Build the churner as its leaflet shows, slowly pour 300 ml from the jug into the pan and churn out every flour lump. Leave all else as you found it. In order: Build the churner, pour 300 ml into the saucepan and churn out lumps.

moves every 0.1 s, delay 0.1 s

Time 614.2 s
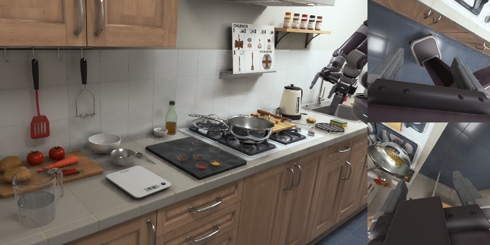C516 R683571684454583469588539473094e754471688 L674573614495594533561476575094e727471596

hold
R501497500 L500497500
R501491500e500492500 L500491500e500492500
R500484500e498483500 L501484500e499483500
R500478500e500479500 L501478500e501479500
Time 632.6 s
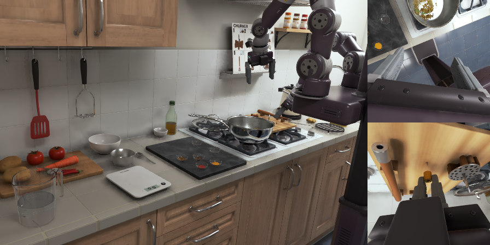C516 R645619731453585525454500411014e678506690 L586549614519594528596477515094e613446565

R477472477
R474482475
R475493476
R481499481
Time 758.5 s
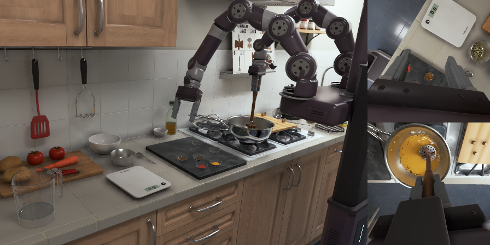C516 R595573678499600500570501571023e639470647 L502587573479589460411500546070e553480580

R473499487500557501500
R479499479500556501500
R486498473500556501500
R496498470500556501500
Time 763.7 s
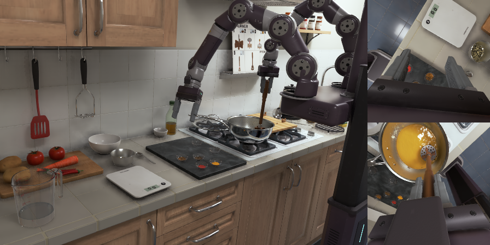C516 R604571660498600501600502493023e646463637 L503587573479589460411500546070e553480580

R469499480499557501500
R465499492499557502500
R463499502500549502500
R466499514500508501500
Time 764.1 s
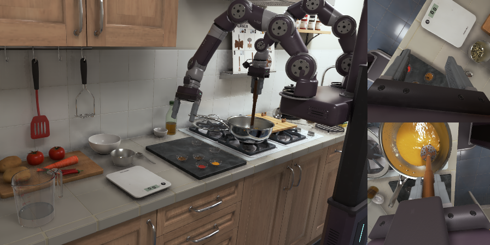C516 R590571654499600501560501420023e639466634 L502587573479589460411500546070e553480580

R472499525500465501500
R481499533501447501500
R492499537501443501500
R505499538500442501500
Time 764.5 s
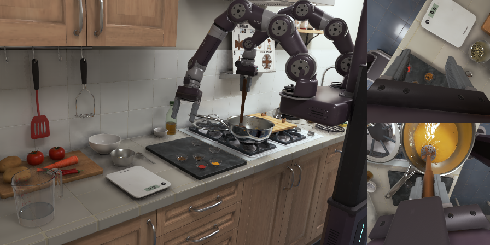C516 R579572666499600501590501457023e631473640 L502587573479589460411500546070e553480580

R515499536501443501500
R526498528502443501500
R533499520502444501500
R538499508502443500500
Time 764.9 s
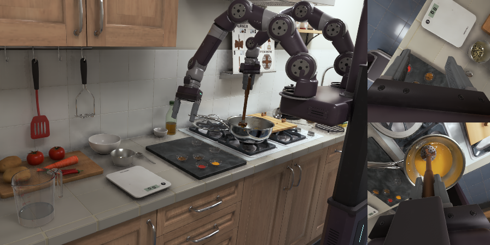C516 R588571679497600500591502542023e634473647 L502587573479589460411500546070e553480580

R540499498502443499500
R537498485502444498500
R532499474502443498500
R522499465501443498500
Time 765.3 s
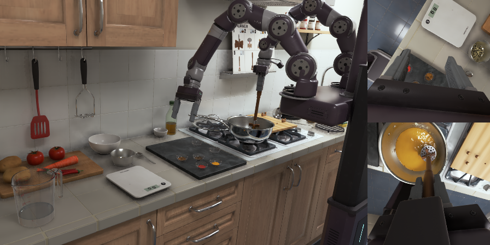C516 R603571676497600502527499596023e644467645 L502587573479589460411500546070e553480580

R512499462500443498500
R498499462500444498500
R487499464500443498500
R477499471500443499500
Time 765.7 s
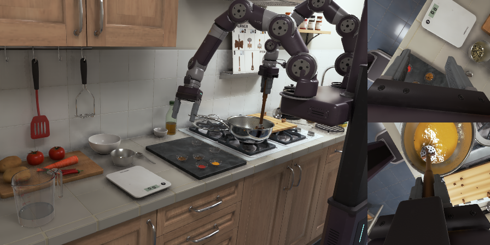C516 R604571660498600501444498583023e647463637 L503587573479589460411500546070e553480580

R469499479500443500500
R464499491500443500500
R462499502500450501500
R466499514500492502500
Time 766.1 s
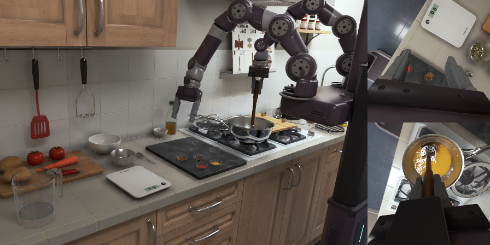C516 R590571654500600500401500512023e639466634 L502587573479589460411500546070e553480580

R472499524501535502500
R482498532500553501500
R492498537500557501500
R504499537500557501500
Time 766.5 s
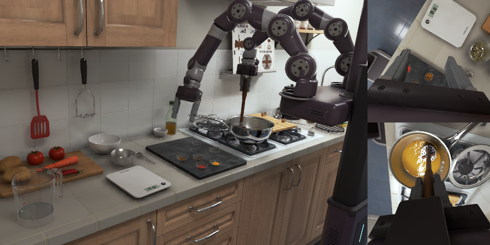C516 R579571666499600500418499557023e631472640 L502587573479589460411500546070e553480580

R515499534500556501500
R526499527501557501500
R534499520501556500500
R538498509501556500500
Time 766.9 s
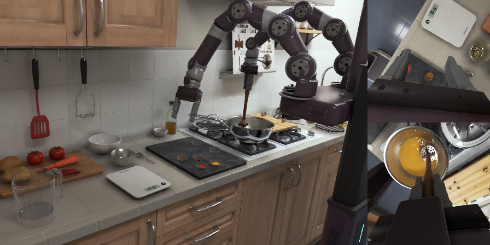C516 R588572679498600500490500600023e634473647 L502587573479589460411500546070e553480580

R540499498500557499500
R537499485500556499500
R531499475499555499500
R522499466499556499500
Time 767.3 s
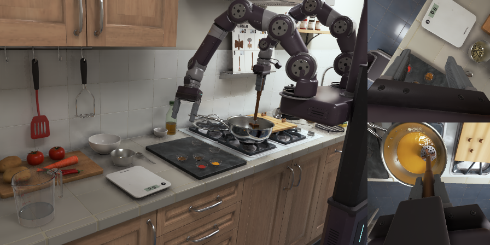C516 R603571676497600502570501571023e644467645 L502587573479589460411500546070e553480580

R511499463498556499500
R498499462498557500500
R486499464499557500500
R476498471499556500500
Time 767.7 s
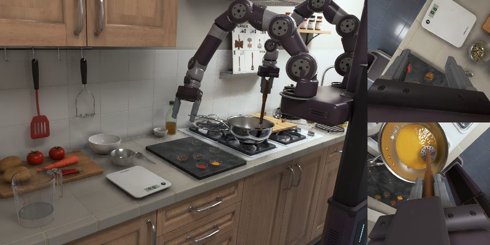C516 R604571660499600501600502493023e647463637 L503587573479589460411500546070e553480580

R468499480499557501500
R464499492499557502500
R463499503500549502500
R466499514500508501500
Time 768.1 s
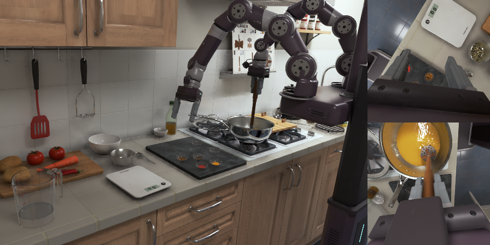C516 R590571654499600501560501420023e639466634 L502587573479589460411500546070e553480580

R471499524500466501500
R481499533500446502500
R491499537501442502500
R505499537501443501500
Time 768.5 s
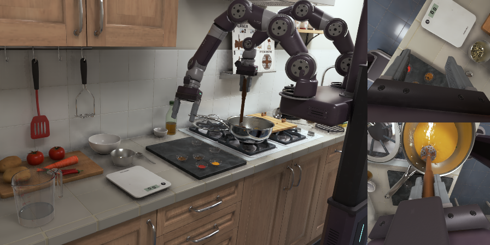C516 R579572666499600500591501458023e631473640 L502587573479589460411500546070e553480580

R515498535501443502500
R526498527501444501500
R533499521502443500500
R538499508502443499500
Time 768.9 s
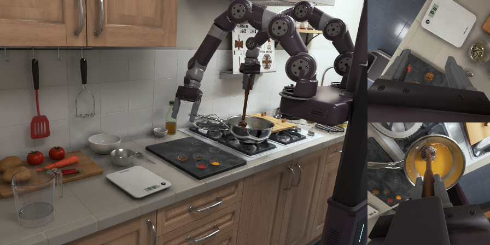C516 R588571680498600501591502542023e635473647 L502587573479589460411500546070e553480580

R540499497502443499500
R537498484501443499500
R533499475501443498500
R522499467501443498500
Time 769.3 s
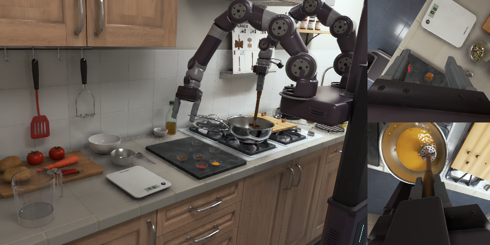C516 R603571676497600501526500596023e644467645 L502587573479589460411500546070e553480580

R512499462500444498500
R498499461500443498500
R487499464500443498500
R477499471500443499500
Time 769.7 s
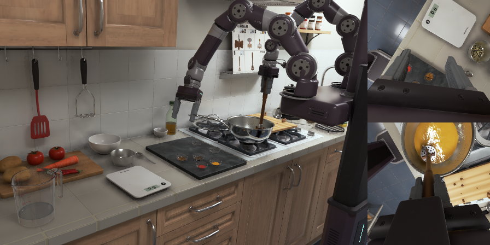C516 R604571660498600501443498582023e647463637 L503587573479589460411500546070e553480580

R469499479500444500500
R464499491500444500500
R462499503500450501500
R466499515500491501500
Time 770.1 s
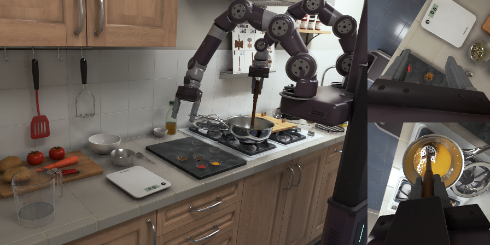C516 R590571654500600500401500512023e639466634 L502587573479589460411500546070e553480580

R472499524501535502500
R481499532501554502500
R492498536500557501500
R504498538500558501500
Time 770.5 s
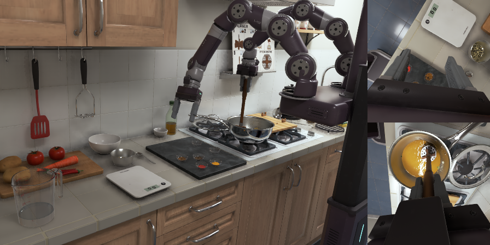C516 R579571666499600501417499556023e631472639 L502587573479589460411500546070e553480580

R515499535500557501500
R526498528500557501500
R533498520501557501500
R538499509501557500500
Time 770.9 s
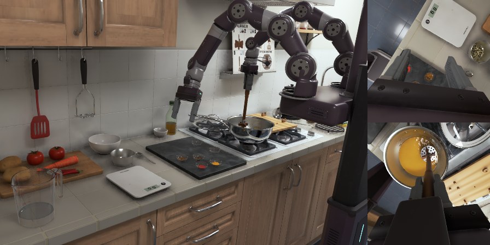C516 R588571679498600500490500600023e634473647 L502587573479589460411500546070e553480580

R538499500500553499500
R525499497500532499500
hold
hold
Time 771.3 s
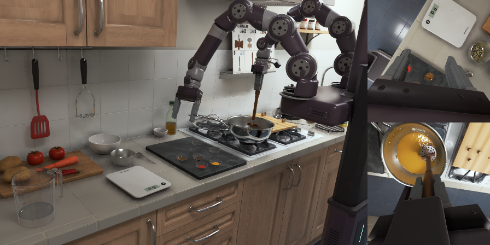C516 R600571679497600501549501587023e642468647 L503587573479589460411500546070e553480580

hold
R502500500501500499500
R503500500
hold
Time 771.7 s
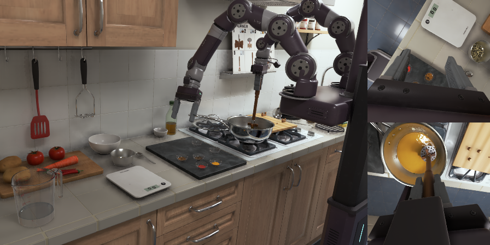C516 R599571679498600500550501587023e642468647 L502587573479589460411500546070e553480580

R494501502501511499500
R475502503500534499500
R461503498501551500500
R461502484501556502500
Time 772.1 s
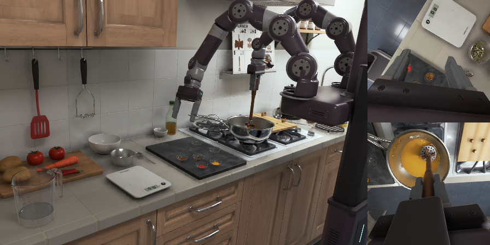C516 R592572680500600500576500565023e638471648 L503587573479589460411500546070e553480580

R471501471501557503500
R487499461500556502500
R502498459500556503500
R518498462499556502500
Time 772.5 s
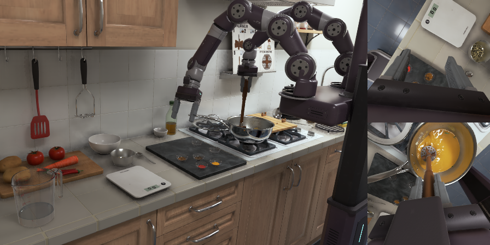C516 R581573667499600502599501485023e631474642 L502587573479589460411500546070e553480580

R531498471499557501500
R540498483499558500500
R542498498498536499500
R538499514499489499500
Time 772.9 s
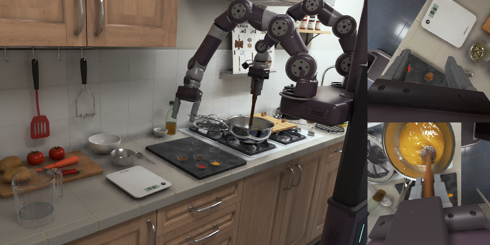C516 R594573656497600502555503417023e639467635 L502587573479589460411500546070e553480580

R530499527500455499500
R518499536501444499500
R502499539501443499500
R486498538501443500500
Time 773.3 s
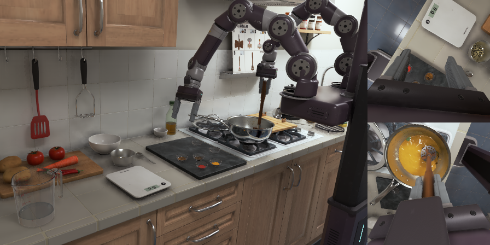C516 R605573668498600500594502465023e645465640 L503587573479589460411500546070e553480580

R473498529501443500500
R464499515502443501500
R462499500502442501500
R466498484501442501500
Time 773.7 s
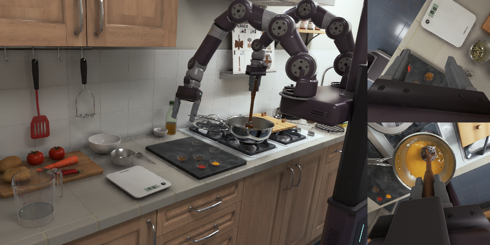C516 R592573679499600500587500549023e638471647 L502587573479589460411500546070e553480580

R475498472500442501500
R488498465500443501500
R502498465501443500500
R516498469501443500500
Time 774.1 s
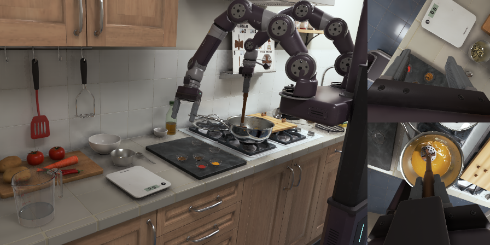C516 R583573665498600502508498600023e633472640 L502587573479589460411500546070e553480580

R526498476500443499500
R533498487500444498500
R534499500500443499500
R530499512500444499500
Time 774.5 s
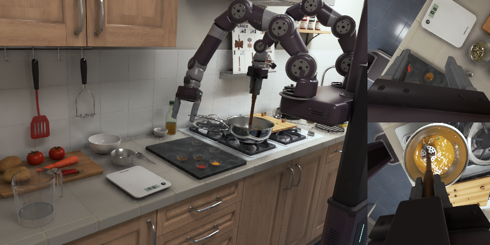C516 R594573658497600501428497570023e640466636 L502587573479589460411500546070e553480580

R522499520501443499500
R512499525501444499500
R501499526501466499500
R490499524500511500500
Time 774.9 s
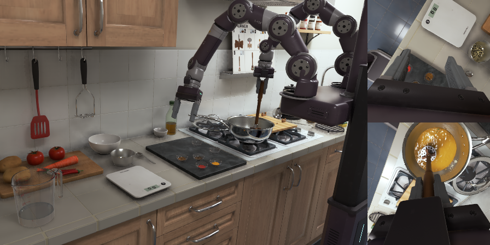C516 R600573668499600501400499504023e642466641 L502587573479589460411500546070e553480580

R482498518500545501500
R478498509501555501500
R477498500501557501500
R479499491500557501500
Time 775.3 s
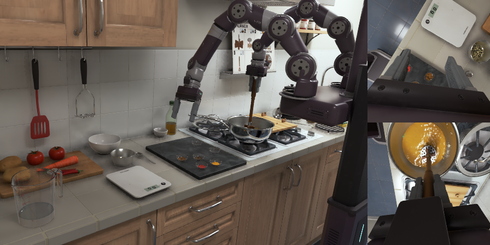C516 R592573673499600501423498564023e638470644 L502587573479589460411500546070e553480580

R485499485499556501500
R494498481499556501500
R502498480499557501500
R511498481499557501500
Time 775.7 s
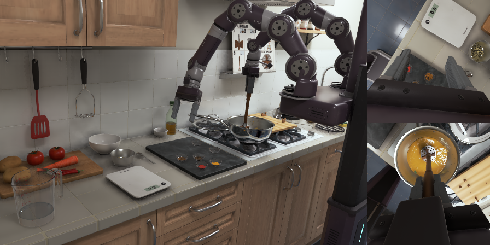C516 R586573667498600501498499600023e634471641 L502587573479589460411500546070e553480580

R517499487499558500500
R521499494499557500500
R521499502499556500500
R521499508499557500500
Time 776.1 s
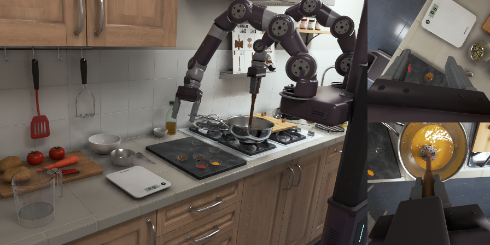C516 R593573662498600501576501565023e638468638 L502587573479589460411500546070e553480580

R516499514499556500500
R509498517499556500500
R502498517500556500500
R496499515501557501500
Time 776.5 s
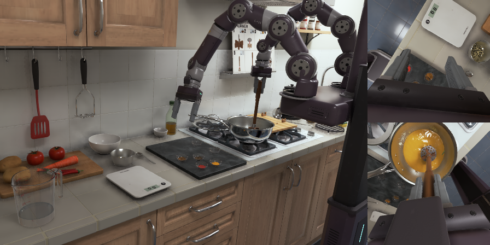C516 R598573668499600500599501484023e641467641 L502587573479589460411500546070e553480580

R491499511500556501500
R487499507499556501500
R484498502500534501500
R482498496501489500500
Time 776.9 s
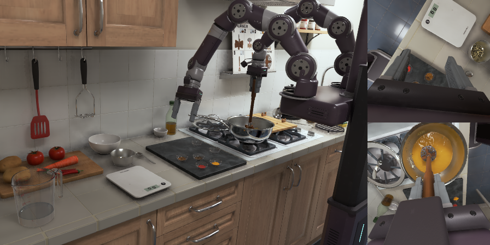C516 R593573673498600500555501417023e639470644 L502587573479589460411500546070e553480580

R483499489501456500500
R489499481500445501500
R497498477500443501500
R507498475501443500500
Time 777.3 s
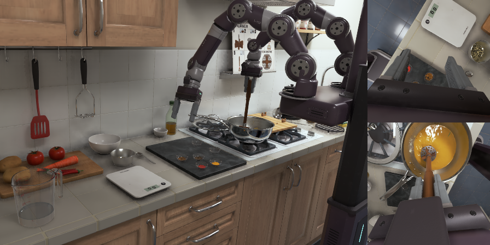C516 R586573667498600501594502466023e635471642 L502587573479589460411500546070e553480580

R517498478501443499500
R526499485500444499500
R530499496499444499500
R531499508500444498500
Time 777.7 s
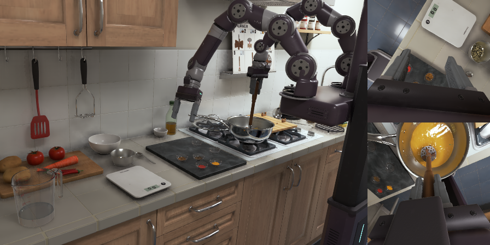C516 R593573659497600501586502550023e639467637 L502587573479589460411500546070e553480580

R526499519501444498500
R518499528501444499500
R505498534501445500500
R491499535501444500500
